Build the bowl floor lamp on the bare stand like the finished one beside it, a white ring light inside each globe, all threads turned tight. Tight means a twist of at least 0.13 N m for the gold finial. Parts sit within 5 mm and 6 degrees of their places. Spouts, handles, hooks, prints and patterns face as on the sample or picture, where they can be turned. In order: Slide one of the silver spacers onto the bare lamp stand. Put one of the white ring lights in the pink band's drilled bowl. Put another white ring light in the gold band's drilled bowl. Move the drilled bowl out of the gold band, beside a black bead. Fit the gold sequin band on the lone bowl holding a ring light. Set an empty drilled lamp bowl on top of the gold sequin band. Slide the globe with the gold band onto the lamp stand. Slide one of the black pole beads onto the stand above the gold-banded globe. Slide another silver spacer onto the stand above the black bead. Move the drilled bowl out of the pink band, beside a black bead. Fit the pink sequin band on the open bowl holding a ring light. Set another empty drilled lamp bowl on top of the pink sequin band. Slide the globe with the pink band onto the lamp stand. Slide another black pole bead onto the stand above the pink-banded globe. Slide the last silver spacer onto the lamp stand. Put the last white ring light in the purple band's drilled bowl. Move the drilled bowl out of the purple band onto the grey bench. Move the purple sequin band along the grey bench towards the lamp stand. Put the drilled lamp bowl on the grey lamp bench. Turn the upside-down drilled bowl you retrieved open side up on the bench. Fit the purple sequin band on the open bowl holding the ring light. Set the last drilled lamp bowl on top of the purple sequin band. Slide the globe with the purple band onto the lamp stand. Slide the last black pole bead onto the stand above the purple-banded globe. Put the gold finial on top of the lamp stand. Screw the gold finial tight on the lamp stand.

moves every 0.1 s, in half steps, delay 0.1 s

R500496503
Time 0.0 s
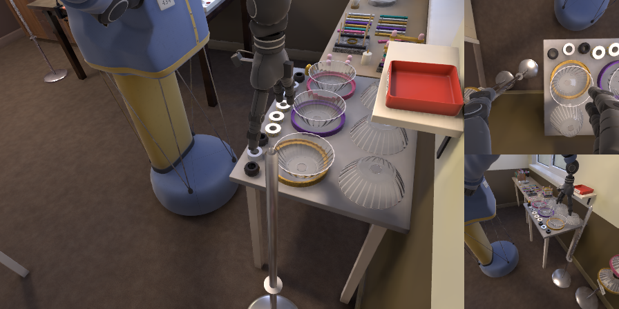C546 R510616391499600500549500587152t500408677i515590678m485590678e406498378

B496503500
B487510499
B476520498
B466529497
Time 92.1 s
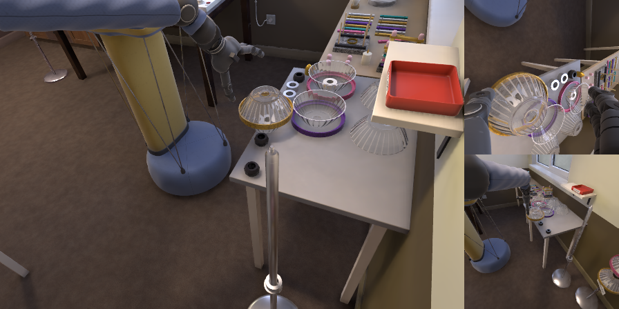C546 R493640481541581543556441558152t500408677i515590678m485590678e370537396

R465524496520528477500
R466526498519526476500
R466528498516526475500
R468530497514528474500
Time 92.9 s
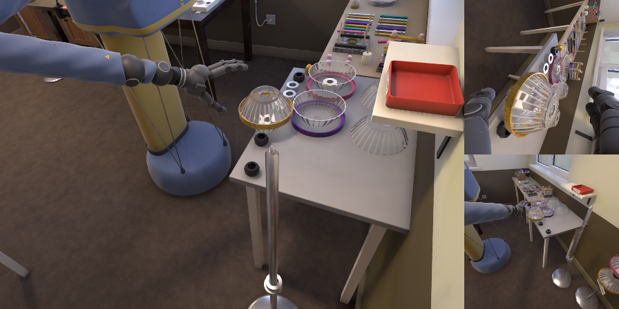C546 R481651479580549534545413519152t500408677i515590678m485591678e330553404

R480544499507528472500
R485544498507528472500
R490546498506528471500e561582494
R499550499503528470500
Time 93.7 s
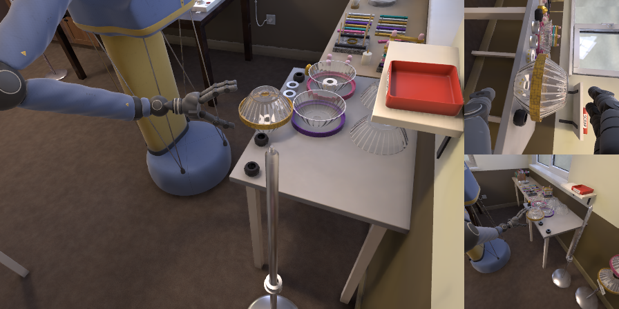C546 R481668475599512503512401500152t500408677i515590678m485591678e348584405

R520512504499512490500
R512504505500506494500
hold
hold
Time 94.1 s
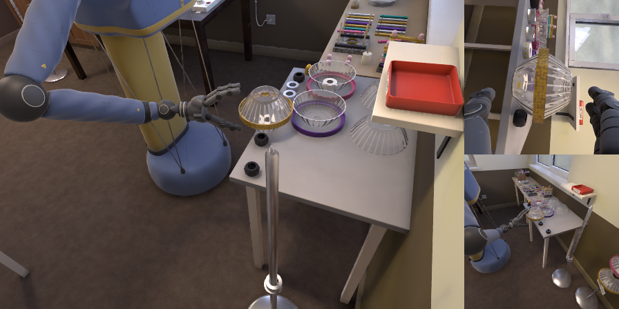C546 R484671475600505496505400499152t500408677i515590678m485591678e353597409

hold
R510500505
R522500504
R537500502
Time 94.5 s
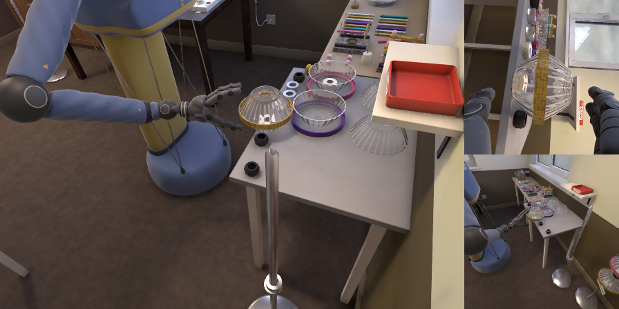C546 R486671475600505495505400499152t500408677i515590678m485591678e354598409

R544502501
R540500502
R532498503
R527498500
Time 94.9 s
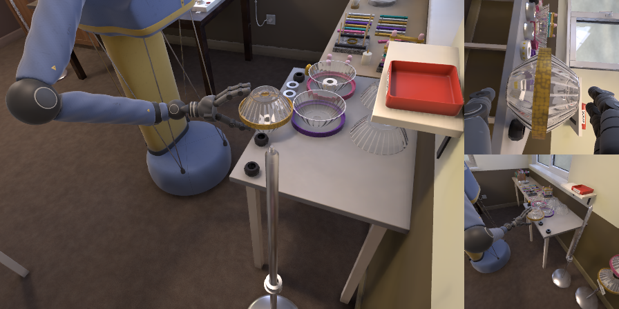C546 R494672475600505495505400499152t500408677i515590678m485591678e360601410

R525496502e521500497
R523496501
R520496501
R511498501
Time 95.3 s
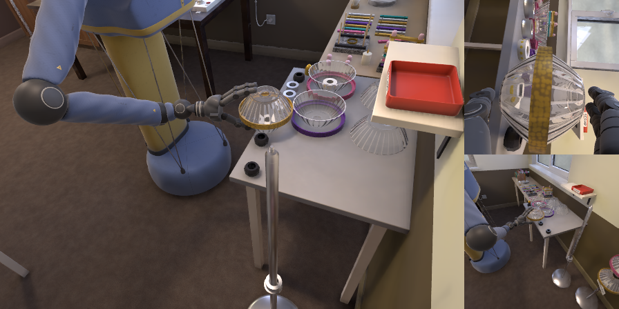C546 R500672475600505495505400499152t500408677i515590678m485591678e364601410

hold
hold
Rt500504500i500496500m500495500
Rt500505500i500495500m500494500
Rt500505500i500495500m500495500
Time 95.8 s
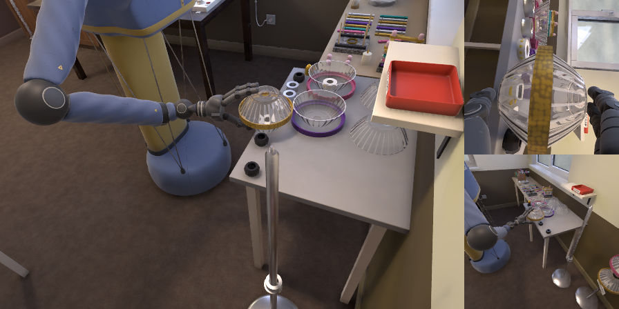C546 R501672475600505495505400499152t500410677i515588678m485588678e365602410

Rt500504500i500495500m500495500
Rt500504500i500495500m500495500
Ri500495500m500495500
Rt500503500i500501500m500501500
Rt500499500i500499500m500499500
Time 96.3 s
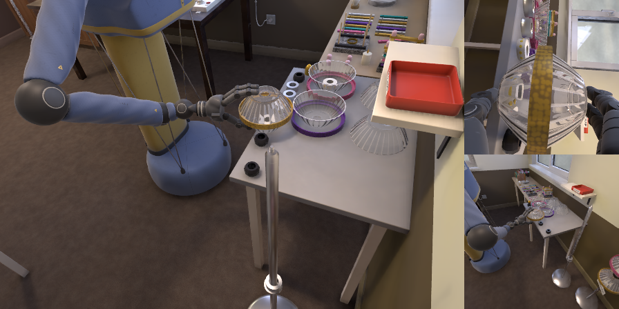C546 R501672475600505495505400499143t500416677i515581678m485581678e365602410

Rt500502501i500496501m500496501
Rt500507502i500491502m500491502
Rt500513504i500488503m500488503
Rt500513503m500488503
Rt500513502i500488502m500488502
Rt500512502
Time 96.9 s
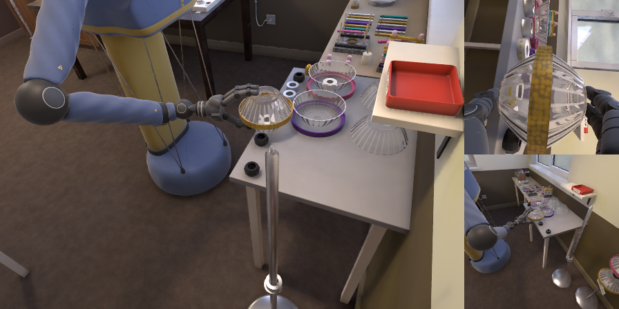C546 R500672475600505495505400499138t500419678i515579679m485579678e365602410

hold
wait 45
R500488503
R500476503
R500456503t500513503
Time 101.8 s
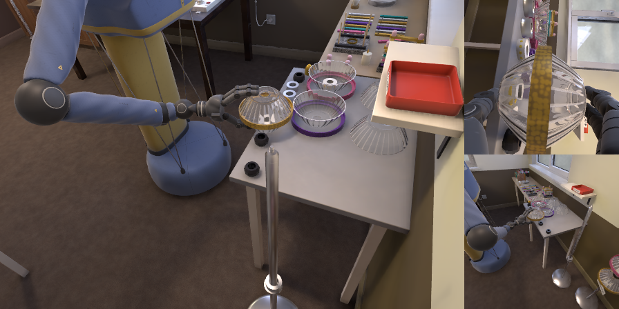C546 R501671475600505495505400499138t500418677i515578678m485578678e365601410

R499444501i500491502
R497444500e487466488
R499450496
R500442484499502499500
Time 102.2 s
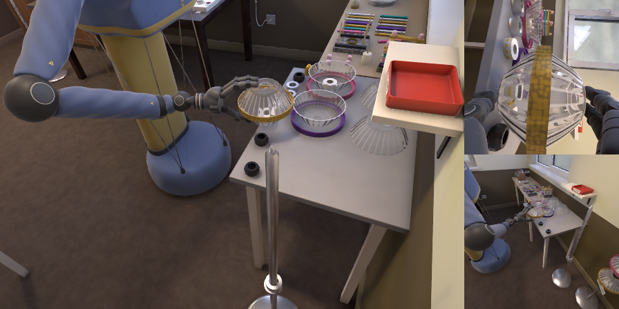C546 R500663475600506495506400499138t500418677i515578678m485578678e362596407

R495434470499504499500
R492422451499506499500
R491414439501506499500e444424485
R490416431500508500500e441422488
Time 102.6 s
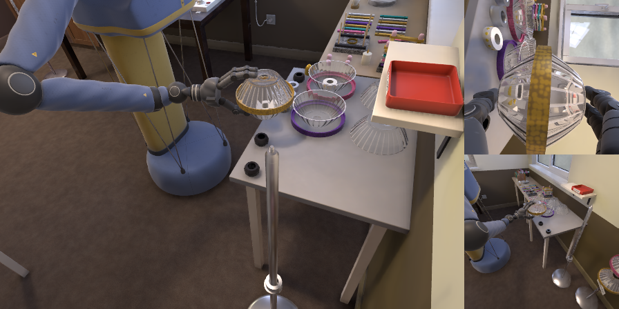C546 R500648468600506492506400500138t500418677i515578678m485578678e354586405

R490416429499508499500e438426493
R489418427499508499500
R489418424499510499500
R486420424499510499500
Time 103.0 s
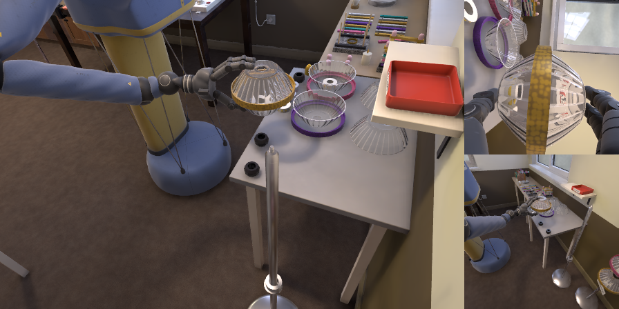C546 R498631452599506487506400499138t500418677i515578678m485578678e342571403

R488422423499510499500m500491502
R488422423499512499500
R488422423501512499500
R487424421501512499500
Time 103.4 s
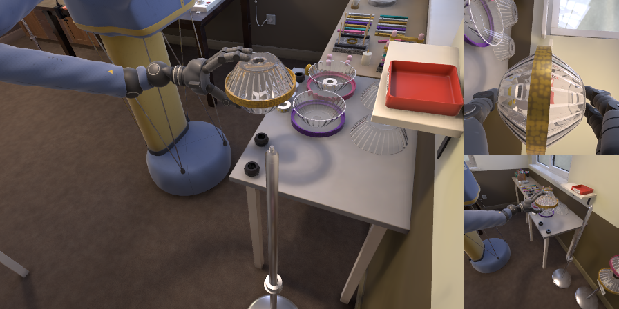C546 R495615435598506479506400499138t500418677i515578678m485578678e328559405

R487426421499512499500
R488426420499512499500
R488426420499512499500
R487428418500512500500
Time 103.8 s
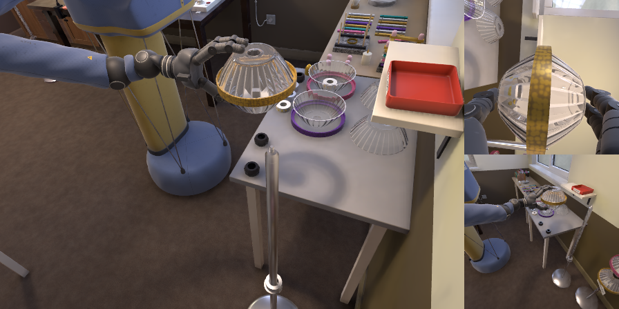C546 R493600417595505471505400498138t500418677i515578678m485578678e316550409

R487430418500510500500
R485430417499510499500
R484432415499512499500
R486434414500512500500
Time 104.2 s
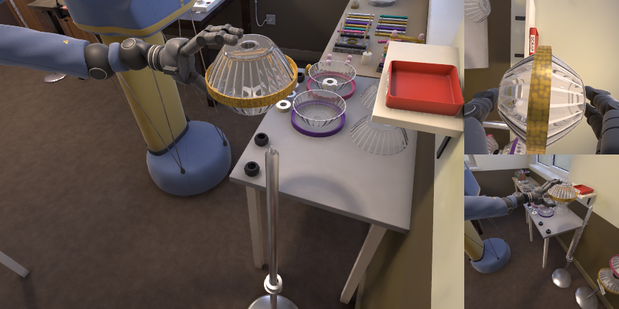C546 R490586398593505463505400498138t500418677i515578678m485578678e307545414

R486436411500510500500
R486440411499510501500e481496512
R484446410497510500500e488500508
R487456407499508499500e496500501
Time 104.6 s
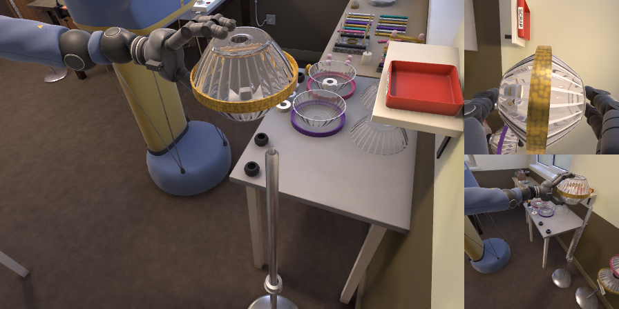C546 R487574379590506456505400497138t500418677i515578678m485578678e302542417

R496470413500506500500e507502496
R509490428500506500500
R519504446
R526508466499504499500
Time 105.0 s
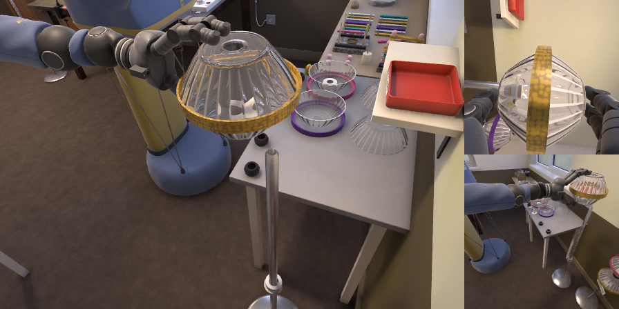C546 R486568360588506452505400497138t500418677i515578678m485578678e303543416

R524502484
R513498497
hold
hold
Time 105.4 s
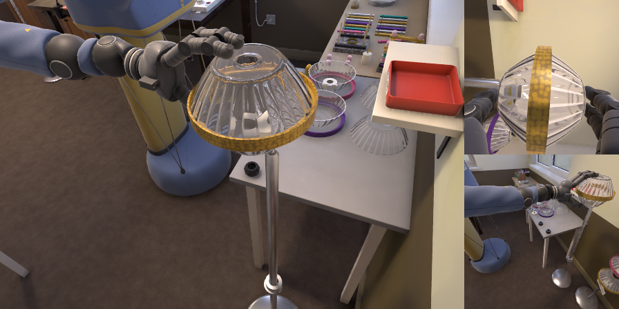C546 R491570354587505451505400497138t500418677i515578678m485578678e309544413

hold
R500496503
Rt500514503
hold
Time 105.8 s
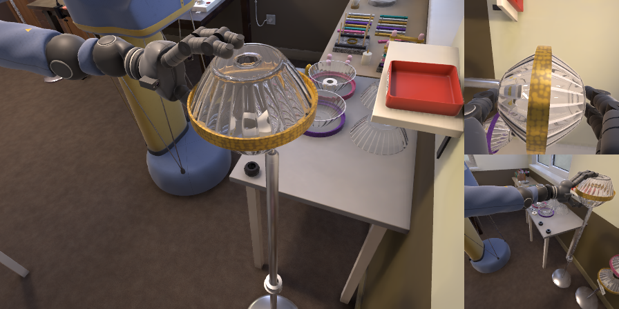C546 R491570354587505451505400497138t500418677i515578678m485578678e309544413

hold
hold
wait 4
R511500498
R523506493
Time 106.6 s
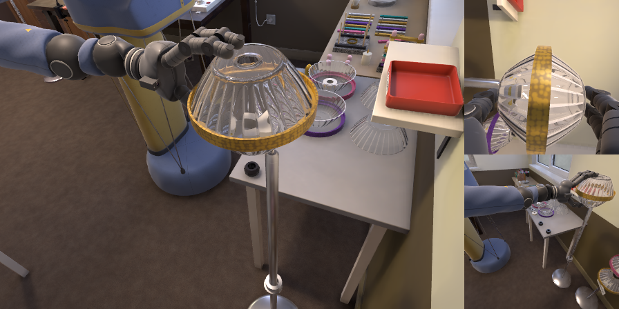C546 R491570354587505451505400497138t500418677i515578678m485578678e309544413

R533514489
R535518491
R524520494
R507522499
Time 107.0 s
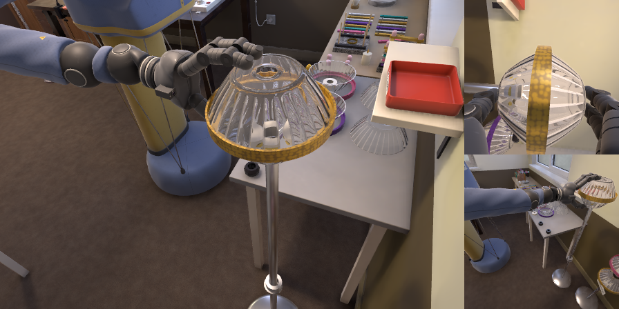C546 R498574351587505451505400497138t500418677i515578678m485578678e315545410

R498520504
R498518504
R500518503
R500522503
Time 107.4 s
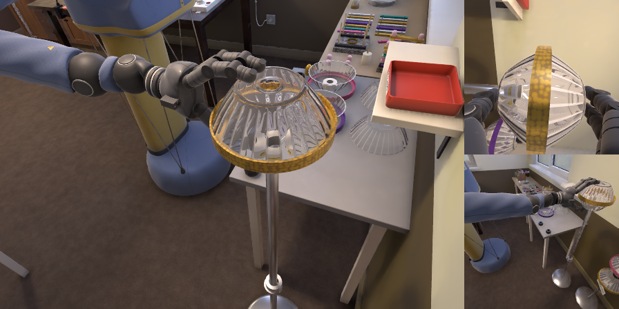C546 R498579351587505451505400497138t500418677i515578678m485578678e317546409

R500526503
R500538503
R498558504
R500578506
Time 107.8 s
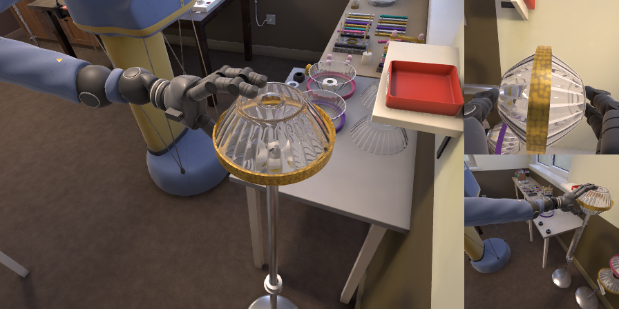C546 R499587351587505451505400497138t500418677i515578678m485578678e319547408

R501586504e533518487
R500586503
R500568503
R498548504
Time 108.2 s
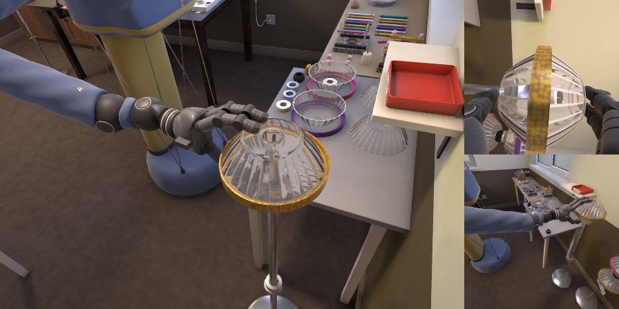C546 R499606351587505451504400497138t500418677i515578678m485578678e325551406

R498530504
R498522504
R500522503
R500524503
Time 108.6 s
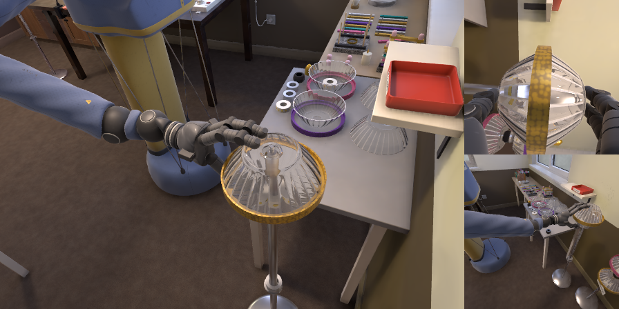C546 R498613351587505451504400497138t500418677i515578678m485578678e328554405

R500538503
R500554503
R500576503e542530490
R500588503e547536490
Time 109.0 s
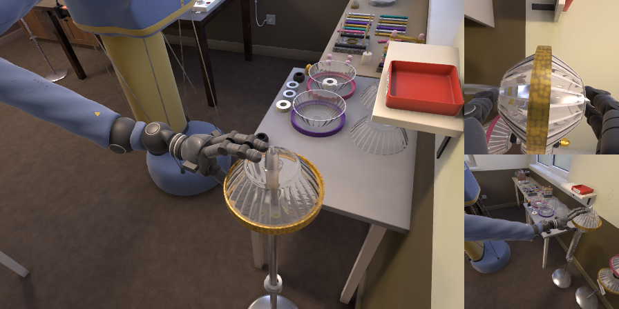C546 R499624351587505451504400497138t500418677i515578678m485578678e332557404

R500598503e556548491
R498606504e560552492
R498606504
R500606503
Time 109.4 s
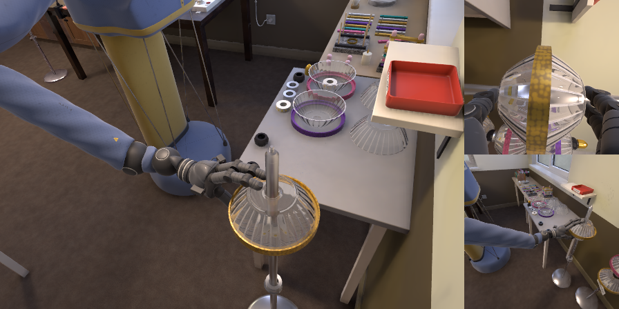C546 R499646351587505451504400497138t500418677i515578678m485578678e342565402

R500606503
R500606503e562572507
R498606504e565574510
R501604504e561578515
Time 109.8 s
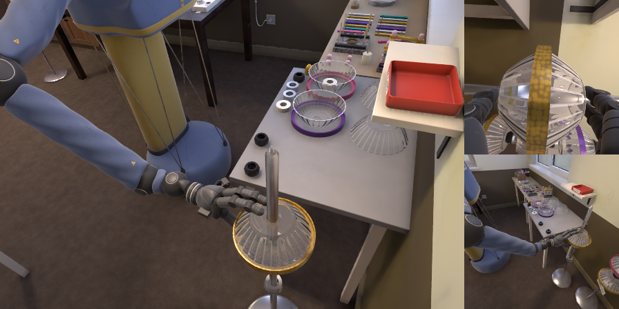C546 R499670351587505451504400497138t500418677i515578678m485578678e353579403

R500606503e561586521
R500608503e559588528
R500606503e559590533
R498608504e558596539
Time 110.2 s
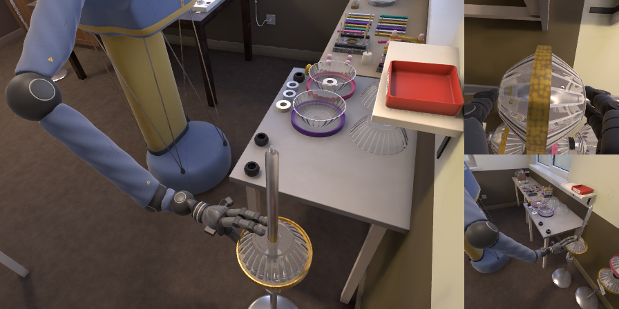C546 R499694351587505451504400497138t500418677i515578678m485578678e365595407

R500604503e557598546
R500598503e553600552
R500580503e546586550
R500558503e537568542
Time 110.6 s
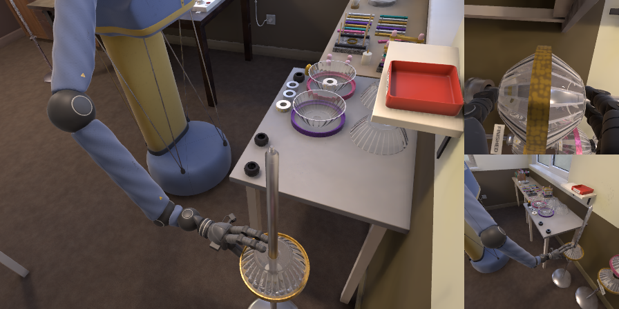C546 R499716351587505451504400497138t500418677i515578679m485578678e376614416

R500536503e528548531
R499520501t500511502i500493501m500493501
R499508501t500504501i500498501m500498501
Rt500499500i500501500m500501500
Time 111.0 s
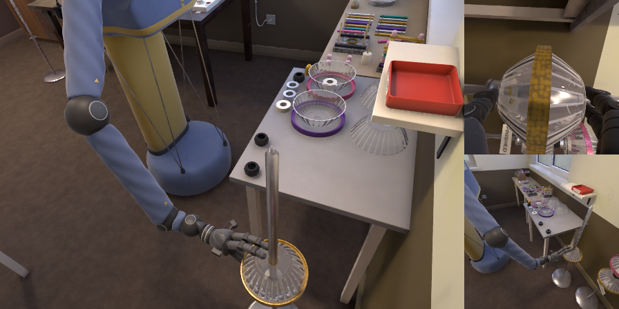C546 R498725351587505451504400497138t500418677i515578678m485578678e381623422

Rt500498500i500502500m500502500
Rt500497500i500503500m500503500
Rt500497500i500504500m500504500
Rt500496501i500509500m500509500
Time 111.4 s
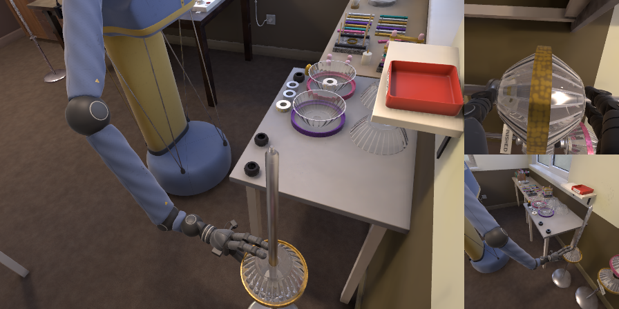C546 R499725351587505450504400497146t500414676i515582678m485581678e381623422

Rt500495500i500508500m500508500
Rt500494500
Rt500497500
Rt500501500
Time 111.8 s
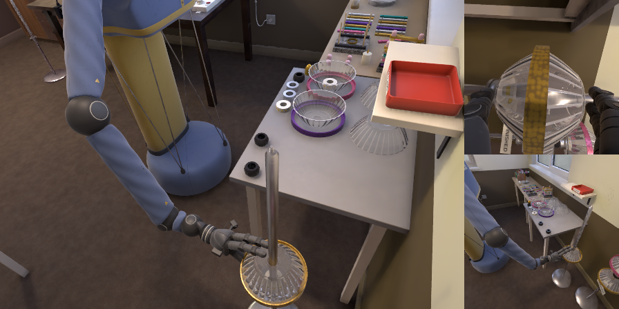C546 R499725351587505450504400497152t500406676i515591678m485590678e381623422

Rt500502500
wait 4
R499494501
hold
hold
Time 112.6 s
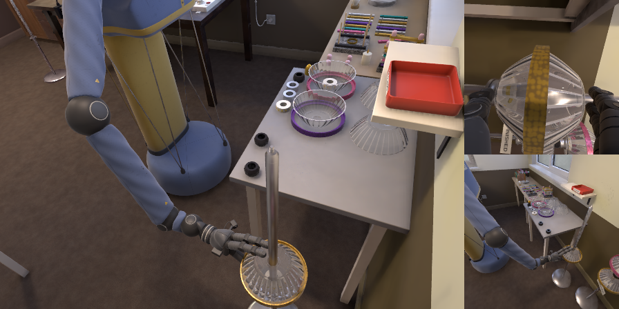C546 R499725351587505450504400497152t500408677i515591678m485590678e381623422

hold
R488496508
R475496517
R456494526499500499500
R444492533
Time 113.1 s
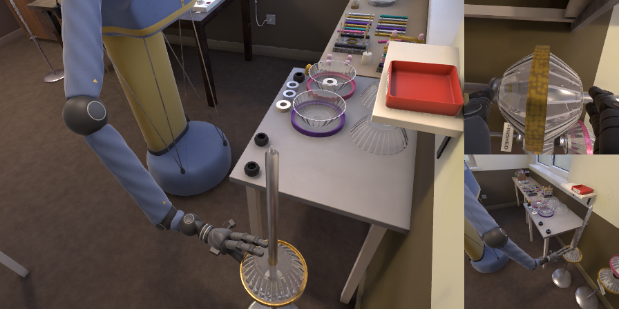C546 R496725353587505450505400497152t500408677i515591678m485590678e379623421

R435492538e461488492
R434492540t500504500i500496500m500496500e464484492
R446490532499498501500t500512500i500488500m500488500
R463490522500494503500t500512500
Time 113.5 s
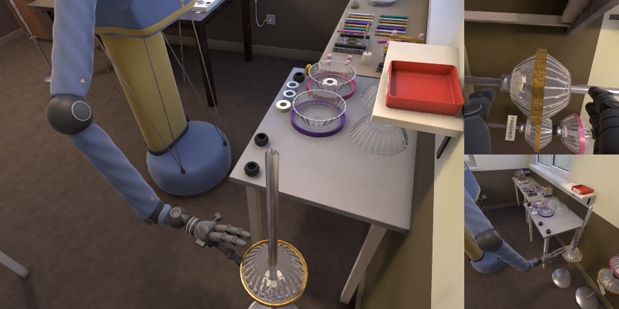C546 R483724360586505450504400497152t500409677i515590678m485589678e370619419

R473484518501488507500t500511499i500490499m500489499
R475476517501484510500t500508499i500490499m500489499
R476462518502478514500t500506500i500489500m500489500
R480454520502472520500t500506500i500488500m500488500
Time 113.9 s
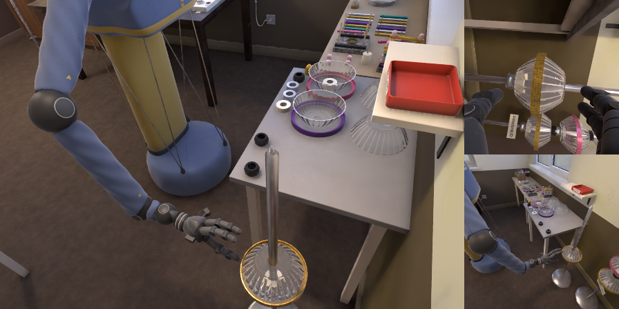C546 R476721364589509456509400497129t500423676i515575678m485574678e363611415

R483446517501468523500t500506500i500488500m500487500
R489448518500466524500t500507500i500488500m500488500e465400464
R493450514498466525500t500508500i500488500m500488500e475404469
R498452513498468525500t500509500i500488500m500488500e472412477
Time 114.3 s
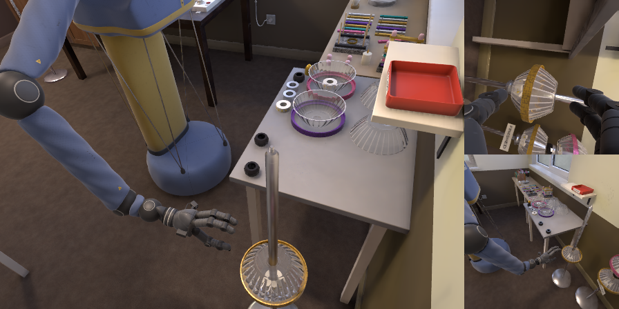C546 R473712369594524475525403500107t500431676i515560678m485559678e353590406

R501454513497468524500t500509500i500488500m500488500e464426486
R501454513494468524500t500509500i500495500m500495500e465436491
R502456514494468524500t500509500i500495500m500495500e472440493
R503458516494468524500t500510500i500496500m500497500
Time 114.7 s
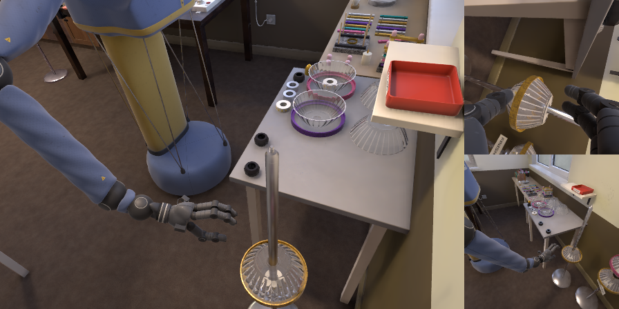C546 R473704372592539494539409510084t500441677i515548678m485547678e345573403

R506458516491468524500t500510500
R506458513489470523500t500502500m500497500
R508460515487470522500t500505499i500494499m500494499e490468498
R507462517489470521500t500501500i500499500m500499500e497474497
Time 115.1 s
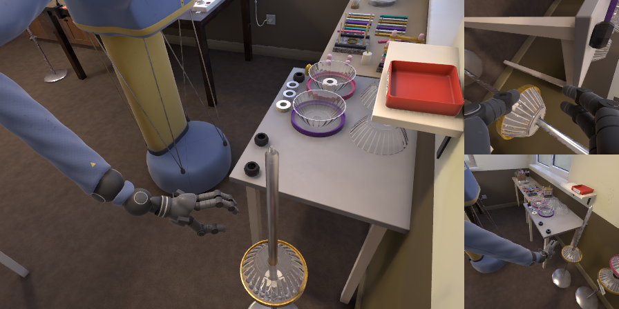C546 R474696375584553510549417526070t500451677i515544678m485544678e341561402

R507462517487472519500t500507500i500496500m500497500
R509462516485472519500t500502501i500502501m500503501
R509464519485472519500i500502500
R512464519483472517500
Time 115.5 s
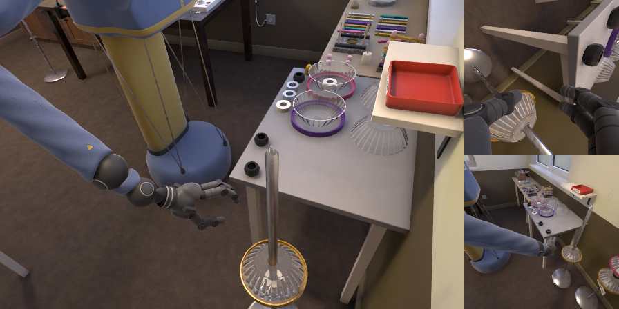C546 R474690379573565521553427544063t500456677i515541678m485541678e339555401

R511466522482472516500m500501500
R510468520482472516500
R510468520481474514500e526486493
R511466525479474513500e523490493
